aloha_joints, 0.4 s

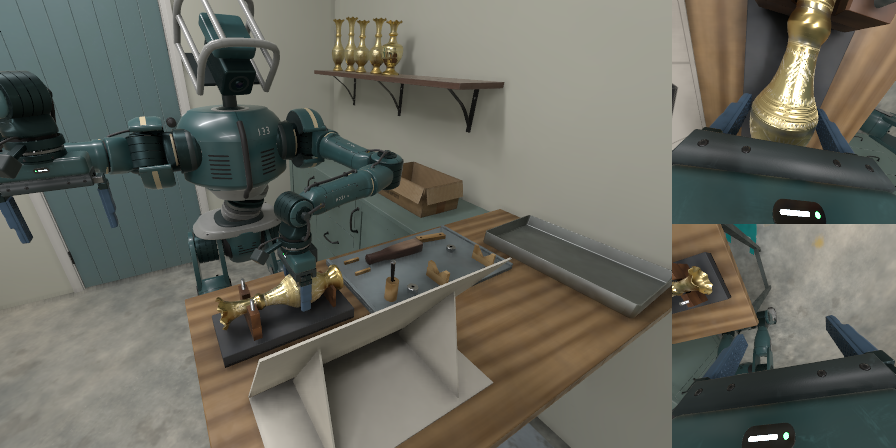R joints 114 75 -83 114 -71 114 -136, 349 -350 1117, 0 0 -100, 0 -100 0, 110. L joints 85 18 -91 93 85 -88 -14, 441 17 905, -1 0 -100, -100 -1 1, 86. Torso joints 379. Base. Camera 978 -179 1379, -78 42 -46, 47 88 2
[1.480, 0.307, -1.585, 1.630, 1.490, -1.533, -0.238, 0.78, 1.992, 1.309, -1.457, 1.992, -1.237, 1.993, -2.380, 1.00, 0.379, 0.000, 0.000, 0.000]

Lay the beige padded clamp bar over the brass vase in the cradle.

[1.490, 0.307, -1.576, 1.633, 1.501, -1.545, -0.236, 0.86, 1.992, 1.309, -1.457, 1.992, -1.237, 1.992, -2.380, 1.00, 0.379, 0.000, 0.000, 0.000]
